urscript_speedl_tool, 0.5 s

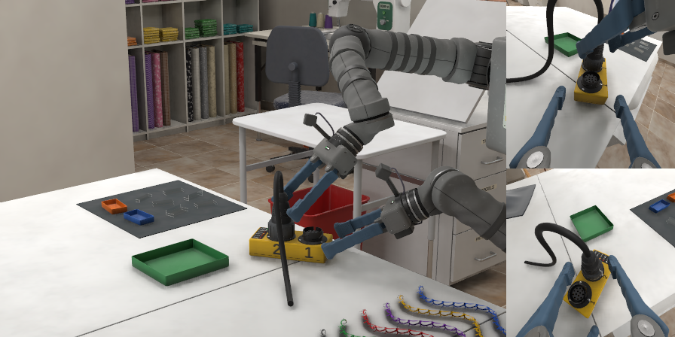R 64 557 1596, -69 68 -24, -33 0 94, 71. L 159 618 1561, -83 49 26, 30 0 95, 101. Camera 661, 0 29 96, 100 1 0

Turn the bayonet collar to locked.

speedl(in_tool([0.018, 0.000, -0.165, 0.00, 0.00, 0.00]), a=5) # right
rq_move(109) # right
speedl(in_tool([0.032, 0.001, -0.156, 0.00, 0.00, 0.00]), a=5) # left
rq_move(47) # left
